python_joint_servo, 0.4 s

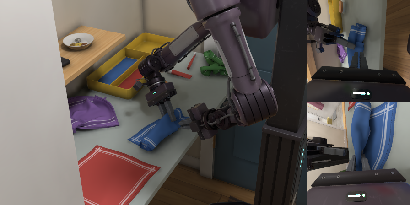R joints 23 -8 12 25 -80 -79 -9, 293 -14 35, -61 42 -68, 74 0 -67, 16. L joints -33 13 -54 83 42 8 -80, 227 12 51, 81 -21 -54, -53 13 -84, 5. Torso joints 887. Base. Camera -323 1167 995, 42 -72 -55, -88 -48 -3
right.servo_j([0.396, -0.134, 0.206, 0.432, -1.391, -1.377, -0.153])
right.gripper.move(0.016)
left.servo_j([-0.574, 0.225, -0.936, 1.441, 0.730, 0.133, -1.391])
left.gripper.move(0.005)
torso.move(0.887)
base.move(0.000, 0.000, 0.000)

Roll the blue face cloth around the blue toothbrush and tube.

right.servo_j([0.400, -0.135, 0.213, 0.431, -1.410, -1.384, -0.136])
right.gripper.move(0.015)
left.servo_j([-0.507, 0.063, -0.956, 1.241, 0.749, 0.196, -1.412])
left.gripper.move(0.000)
